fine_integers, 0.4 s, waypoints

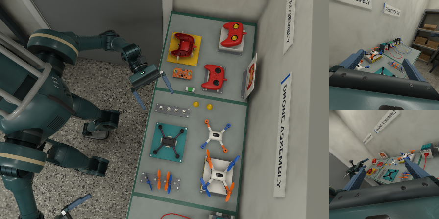R 366 -333 311, 73 68 -7, 62 -69 -38, 110. L 475 95 258, 63 -77 -10, -78 -62 -12, 110. Base. Camera 576 -263 1253, -6 31 -95, 98 18 -1
36565,-33323,31072,-18450,-3461,-14728,11000,47464,9525,25832,17740,-9710,16917,11000,0,0,0

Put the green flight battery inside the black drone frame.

36563,-33315,31056,-18452,-3461,-14723,11000,48310,7645,23832,19318,-9830,15143,11000,-1,21,0
